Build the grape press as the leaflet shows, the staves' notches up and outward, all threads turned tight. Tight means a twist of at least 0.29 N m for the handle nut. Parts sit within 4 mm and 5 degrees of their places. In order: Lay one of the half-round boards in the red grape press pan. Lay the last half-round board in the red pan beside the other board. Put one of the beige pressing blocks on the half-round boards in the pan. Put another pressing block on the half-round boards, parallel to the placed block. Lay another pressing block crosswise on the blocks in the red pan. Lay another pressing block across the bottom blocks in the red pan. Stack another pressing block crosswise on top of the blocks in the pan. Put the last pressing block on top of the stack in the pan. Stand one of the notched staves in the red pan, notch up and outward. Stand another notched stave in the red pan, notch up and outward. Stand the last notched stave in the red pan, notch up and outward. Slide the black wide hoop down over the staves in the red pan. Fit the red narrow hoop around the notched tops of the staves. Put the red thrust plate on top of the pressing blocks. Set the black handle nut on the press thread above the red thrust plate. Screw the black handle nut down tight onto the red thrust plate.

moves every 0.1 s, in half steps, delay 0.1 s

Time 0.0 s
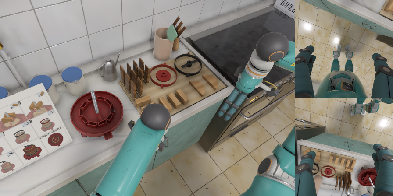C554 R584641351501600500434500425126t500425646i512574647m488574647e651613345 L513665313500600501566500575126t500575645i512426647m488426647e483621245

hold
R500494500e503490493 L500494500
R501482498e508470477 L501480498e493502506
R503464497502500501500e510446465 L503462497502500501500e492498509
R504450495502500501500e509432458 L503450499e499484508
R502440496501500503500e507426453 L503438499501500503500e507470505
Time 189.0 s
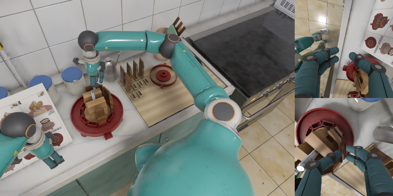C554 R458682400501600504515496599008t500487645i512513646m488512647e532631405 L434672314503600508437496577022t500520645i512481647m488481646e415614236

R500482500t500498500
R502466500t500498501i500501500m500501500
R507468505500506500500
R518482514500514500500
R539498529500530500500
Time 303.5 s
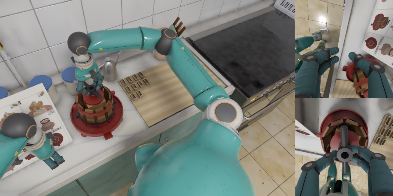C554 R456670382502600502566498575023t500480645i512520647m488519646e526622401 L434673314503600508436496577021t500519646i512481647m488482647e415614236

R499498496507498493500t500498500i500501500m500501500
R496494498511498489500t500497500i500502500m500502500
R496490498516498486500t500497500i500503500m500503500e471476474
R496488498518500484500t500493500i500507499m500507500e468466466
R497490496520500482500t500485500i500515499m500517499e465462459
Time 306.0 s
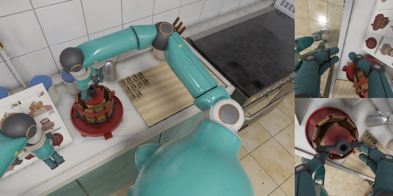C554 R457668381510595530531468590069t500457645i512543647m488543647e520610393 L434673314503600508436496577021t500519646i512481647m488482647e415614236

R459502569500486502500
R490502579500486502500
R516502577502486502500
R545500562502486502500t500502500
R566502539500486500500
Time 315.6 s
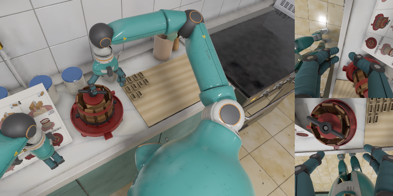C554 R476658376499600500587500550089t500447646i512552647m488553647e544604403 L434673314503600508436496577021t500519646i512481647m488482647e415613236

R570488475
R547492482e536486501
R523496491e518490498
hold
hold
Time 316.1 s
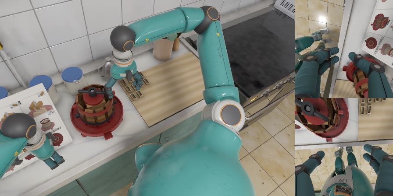C554 R489655371500600500587500550089t500446646i512552647m488553647e556601404 L434673314503600508436496577021t500519646i512481647m488482647e415613236

hold
R500500500 L500500500
hold
hold
hold
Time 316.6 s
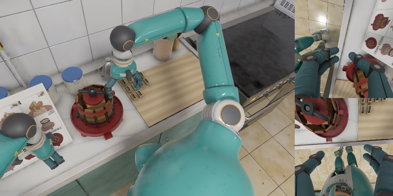C554 R489655371500600500587500550089t500446646i512552647m488553647e556601404 L434673314503600508436496577021t500519646i512481647m488482647e415613236

hold
hold
hold
hold
hold
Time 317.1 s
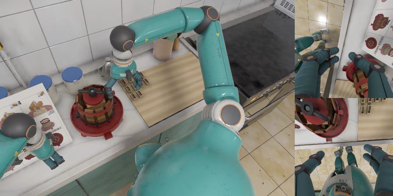C554 R489655371500600500587500550089t500446646i512552647m488553647e556601404 L434673314503600508436496577021t500519646i512481647m488482647e415613236

done
